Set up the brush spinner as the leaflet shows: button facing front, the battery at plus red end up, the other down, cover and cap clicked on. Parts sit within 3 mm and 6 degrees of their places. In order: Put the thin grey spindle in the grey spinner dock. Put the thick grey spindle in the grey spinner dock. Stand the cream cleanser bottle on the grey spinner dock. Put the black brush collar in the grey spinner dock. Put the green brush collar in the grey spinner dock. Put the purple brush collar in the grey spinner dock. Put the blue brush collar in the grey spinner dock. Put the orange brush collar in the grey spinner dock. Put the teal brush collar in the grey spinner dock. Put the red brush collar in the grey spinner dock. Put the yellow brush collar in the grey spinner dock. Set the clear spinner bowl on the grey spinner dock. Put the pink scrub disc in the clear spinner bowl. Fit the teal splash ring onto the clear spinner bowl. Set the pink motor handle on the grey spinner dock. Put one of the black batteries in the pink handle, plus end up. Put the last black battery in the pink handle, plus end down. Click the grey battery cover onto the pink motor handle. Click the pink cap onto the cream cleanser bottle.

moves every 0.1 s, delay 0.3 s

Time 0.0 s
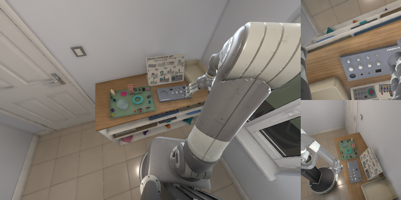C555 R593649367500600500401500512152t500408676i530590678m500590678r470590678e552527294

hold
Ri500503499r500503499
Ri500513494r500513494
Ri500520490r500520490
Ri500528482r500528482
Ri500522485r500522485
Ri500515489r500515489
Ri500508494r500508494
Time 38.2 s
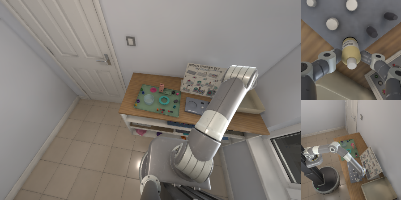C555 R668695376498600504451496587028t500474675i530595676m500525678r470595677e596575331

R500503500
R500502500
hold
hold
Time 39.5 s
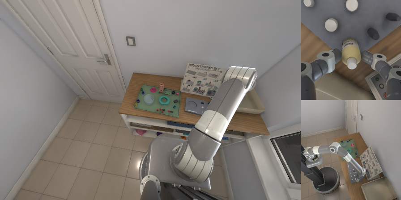C555 R668698376498600504451496587034t500470676i530595676m500528678r470595677e597576331

Ri500520488m500501500r500522486
Rt500499500i500519487r500519487
Ri500513490
Rt500499500i500509493r500508493
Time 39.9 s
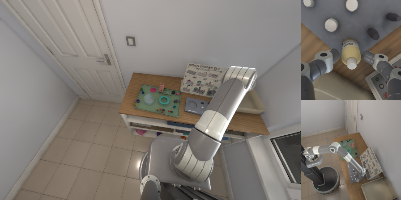C555 R668698376498600504451496587040t500468676i530610668m500530678r470610669e597576331

Rr500504496
Rr500503497
R500499500i500501499
R500494500
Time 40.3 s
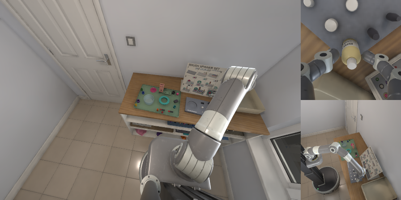C555 R668698376498600504451496587041t500467676i530624658m500531678r470620661e597576331

R500487500r500505496
R500478500
R499472500
R495471502r500501499
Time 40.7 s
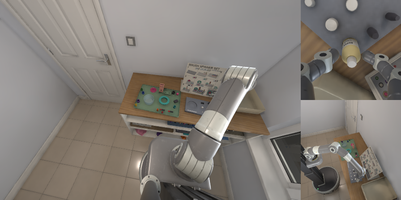C555 R668695376498600504451496587041t500467676i530624657m500531678r470622660e596574330

R489472504
R478474509500501501500e480483501
R467477514500502501500
R458481518499502500500
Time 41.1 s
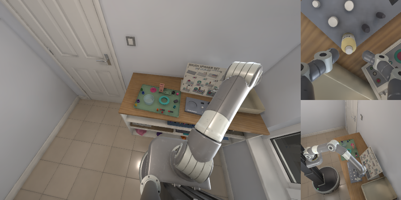C555 R665682377498600504451495587041t500467676i530624657m500531678r470625657e592567328

R455484519499502500500
R454488519499502500500
R453491520499502500500
R452494521500502500500
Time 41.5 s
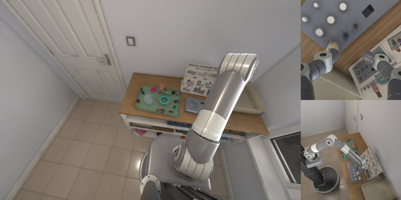C555 R648674384498600504454495588041t500467676i530624657m500531678r470625657e580558329

R452496521500502501500e471493504
R452497520500502501500e471496505
R452499520499502500500
R451502520499502500500
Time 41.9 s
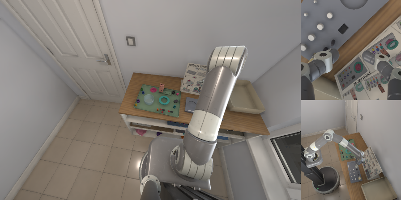C555 R627671393498600504457495590041t500467676i530624657m500531678r470625657e566554330

R452503521500502500500
R453506520500502500500
R453508520500502501500
R453511520500502501500
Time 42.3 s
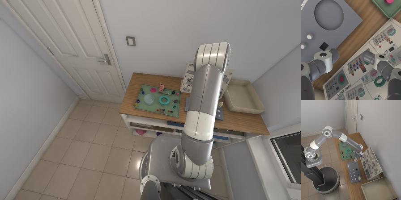C555 R603671403499600504460496592041t500467676i530624657m500531678r470625657e554553331

R454515520500502500500e475511509
R456519519500502500500e475514510
R458524518500502500500e478516510
R464529516501502500500e482519512
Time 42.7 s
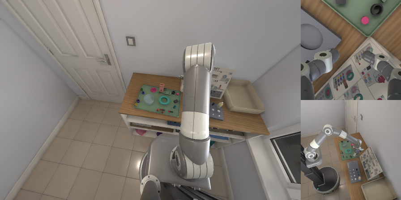C555 R584676411499600503463497593041t500467676i530624657m500531678r470625657e543556335

R471532512
R480531508
R489528505
R496521502
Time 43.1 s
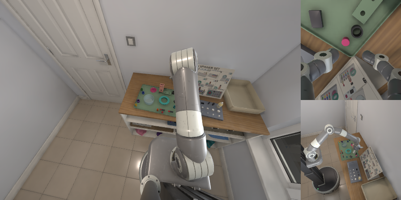C555 R568688418499600503466497594041t500467676i530624657m500531678r470625657e535565340

R499514500
R499506500
R500502500500501500500
hold
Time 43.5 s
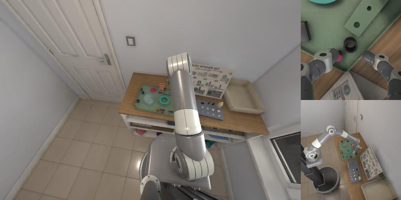C555 R565698419499600503465497594041t500467676i530624657m500531678r470625657e534570343

R500500500
hold
R500503500
R500506500
R501510500
